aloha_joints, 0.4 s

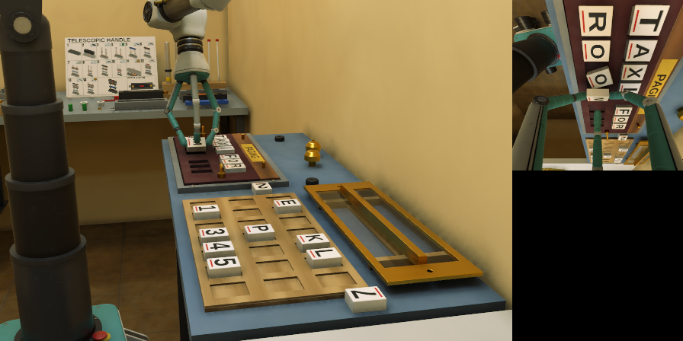R joints 62 16 -109 110 63 -99 143, 341 -41 51, -7 -40 -92, 78 -60 20, 41, tips 0 -29 199, 25 15 200, -19 11 198. Torso joints 524. Base. Camera 25 -1263 360, 34 90 -29, 94 -35 0
[1.075, 0.273, -1.898, 1.928, 1.106, -1.734, 2.498, 0.23, 0.000, -0.029, 0.199, 0.025, 0.015, 0.200, -0.019, 0.011, 0.198, 0.524, 0.000, 0.000, 0.000]

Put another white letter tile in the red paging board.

[1.073, 0.357, -1.915, 1.999, 1.076, -1.732, 2.493, 0.15, 0.000, -0.024, 0.198, 0.019, 0.008, 0.198, -0.019, 0.011, 0.198, 0.524, 0.000, 0.000, 0.000]
